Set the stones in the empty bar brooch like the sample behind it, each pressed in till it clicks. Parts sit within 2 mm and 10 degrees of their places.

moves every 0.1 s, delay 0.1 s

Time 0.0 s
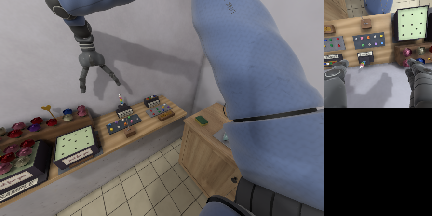C536 R416564394501600500409501458152t500408677i515590678m485590678e521462358

R499499498
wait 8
R502499499t500501500i500499500m500499500
R511501503500502500500t500509500i500491500m500491500
R522504507500505500500t500512500i500488500m500488500
R528506510500506500500t500511499i500489499m500489499
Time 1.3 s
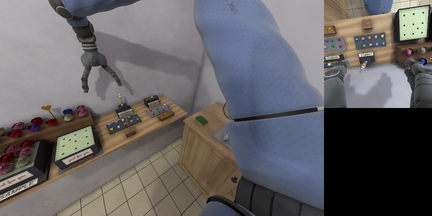C536 R419565395501600500408501460147t500414677i515584679m485584679e523462359

R529506510500506500500t500508499i500490499m500490499
R528506510500506500500t500506500i500489500m500489500e523504508
R529506509501506500500t500506500i500488500m500488500
R531506510501507500500t500506500i500488500m500488500
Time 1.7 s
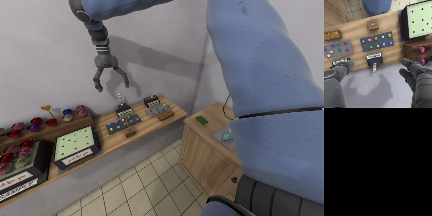C536 R431568400500600500405500469122t500425677i515570678m485570678e534464363

R532506511500507499500t500507500i500488500m500488500
R533507512500507499500t500508500i500488500m500488500e525506507
R533507511500507500500t500509500i500488500m500488500e527506506
R535507511500507500500t500509500i500488497m500488497e529508507
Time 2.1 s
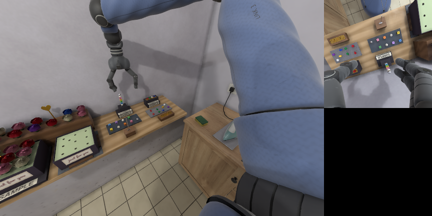C536 R446571405500600500402500479098t500434677i515555678m485555678e547466366

R536507512500507500500t500509500i500488492m500488492e528509507
R535507512500508500500t500509500i500487486m500487486e527508506
R534507512500508499500t500510500i500488486m500488486
R533507512500507499500t500510496i500489490m500489490
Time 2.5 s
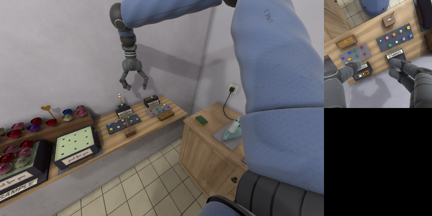C536 R461575411500600500400500490069t500445677i515537667m485537667e560468368

R532507511500507500500t500512490i500490496m500490496
R531507510500507500500t500512485i500491498m500491498e524508502
R531506510501506499500t500512486
R529507510501506499500t500510492i500495500m500495500
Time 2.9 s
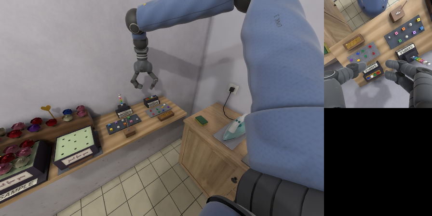C536 R476579417500600500400500502039t500463662i515525660m485525660e574472369

R527508509500506500500t500508496i500496500m500496500
R526511509500506500500t500506499
R525512509500506500500t500505500i500498500m500498500e517510503
R522514507500505499500t500507500
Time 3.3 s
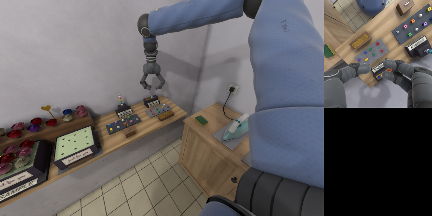C536 R488584422500600500401500511026t500472658i515521660m485521660e583476370

R519515506500505499500t500505499i500497499m500497499
R517517505501505500500t500503500i500499500m500499500
R515518505501505500500t500503499i500497499m500497499
R513519503500505500500t500508497i500494498m500494498
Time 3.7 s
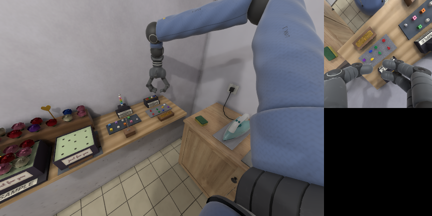C536 R495591425500600500401500517020t500477658i515519660m485519660e588480371

R510519503500505500500t500501501i500501501m500501501
R508519502500504500500i500503501m500503501e505512505
R506519501500503500500
R504517500501502500500
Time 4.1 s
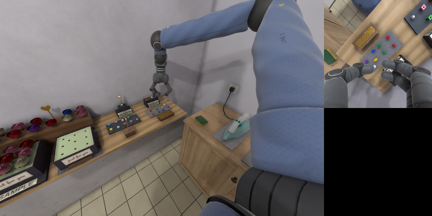C536 R499600426500600500403500523017t500479659i515519660m485519660e591485373

R503517500t500499500
R502517499
R501516499
R500514499
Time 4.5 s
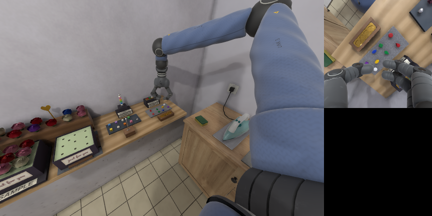C536 R501608427500600500403500525019t500478659i515520660m485520660e593489375

R500513499e499508505
R500513499e498506504
R500511499e499508505
R500510499e502513506
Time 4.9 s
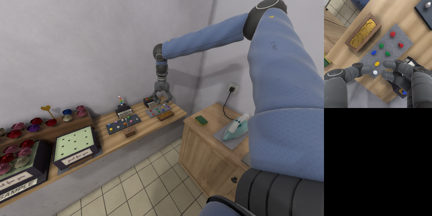C536 R501614427500600500403500525019t500478659i515520660m485520660e592492376

R500509499e503516507
R500509498e503517507
R499507498e503516506
hold
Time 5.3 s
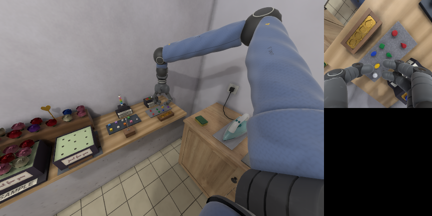C536 R501619427500600500403500525019t500478659i515520660m485520660e593497379

hold
hold
hold
hold
R500499499
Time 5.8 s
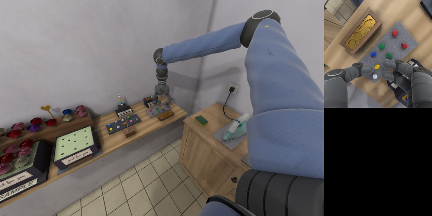C536 R501619427500600500403500525019t500478659i515520660m485520660e594499379

hold
R499498498
R499497498
hold
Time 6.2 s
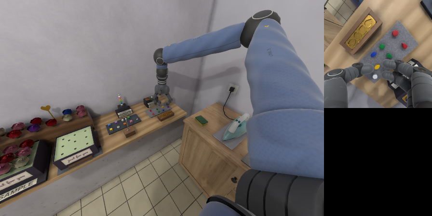C536 R501619427500600500403500525019t500478659i515520660m485520660e594499379

hold
hold
R502500494
R505501489
R507503487500499500500
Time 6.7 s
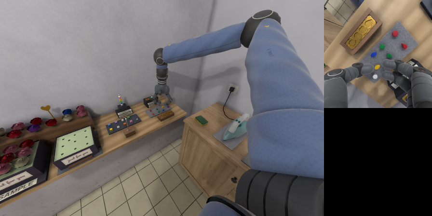C536 R501619426500600500403500525019t500478659i515520660m485520660e595499379

R506506489
R503510493500499500500
R500511498500499500500
R499510499
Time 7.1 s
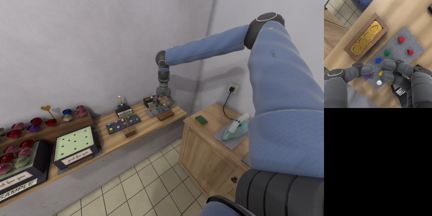C536 R504623422500600501403500523019t500478659i515520660m485520660e598502379

R500508499
R500507498
R500505498
hold
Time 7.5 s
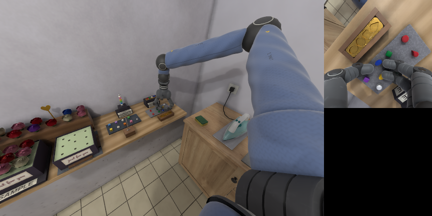C536 R504627422500600500403500523019t500478659i515520660m485520660e598504380

R499499499
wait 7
Rt500506500i500495500m500495500
hold
Ri500495500m500495500
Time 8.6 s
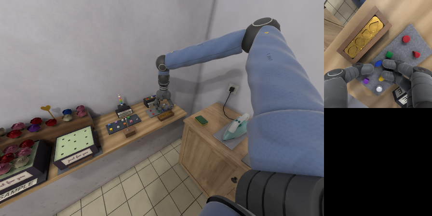C536 R504628422500600500403500523017t500479659i515519660m485519660e598504380

Rt500503500i500495500m500495500
Rt500498500i500500499m500495500
Ri500500499m500495500
Ri500502500m500495500
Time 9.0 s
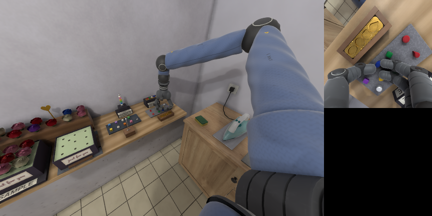C536 R504628422500600500403500523007t500484659i515514660m485513660e598504380

Rt500501500i500500501m500501500
Rt500503499i500498500m500500499
Rt500504500i500497500m500497500
Rt500506500i500495500
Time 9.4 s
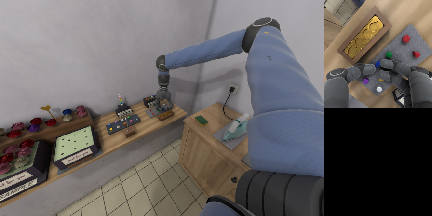C536 R504628422500600500403500523006t500483659i515515660m485510660e598504380

Rt500502500i500499500
Rt500502499i500498499m500500499
Rt500503498i500497498m500499499
Rt500504497i500495497m500498498
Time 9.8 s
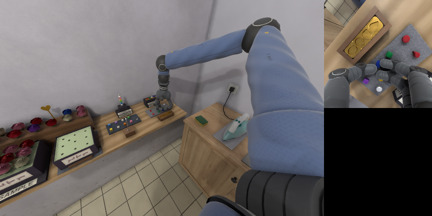C536 R504628422500600500403500523002t500486659i515514661m485507659e598504380

hold
R499497498t500505497i500494497m500498499
R499495498e498497500
R500493499
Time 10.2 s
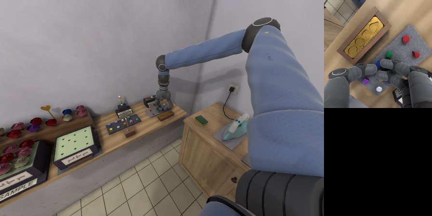C536 R503627422500600500403500523001t500486659i515514661m485505658e598504380

R499490499
R499492499
R499495499
R500498498
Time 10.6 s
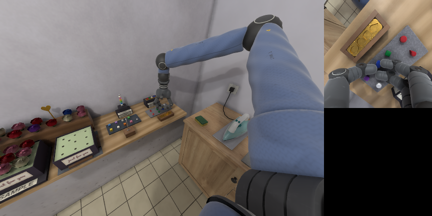C536 R503625422500600500403500523000t500486659i515514661m485504658e598502379

hold
hold
R500485498500505500500
R502473496499511500500
R510470488499521500500e515494491
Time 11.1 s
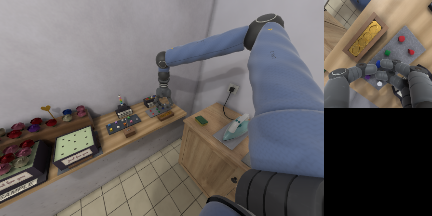C536 R504621422500600500404500528000t500486659i515514661m485504658e598502379

R519476479500529500500e525496487
R523486474500531500500
R524496474499529499500
R519504480499522499500
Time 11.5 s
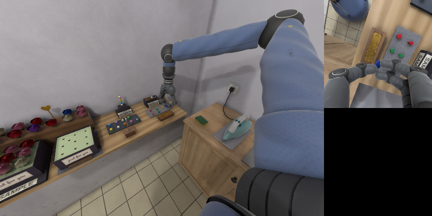C536 R512613414499600500423499564000t500486659i515514661m485504658e608500374

R512507486500515499500
R506505492500508500500
R501501496499502500500
hold
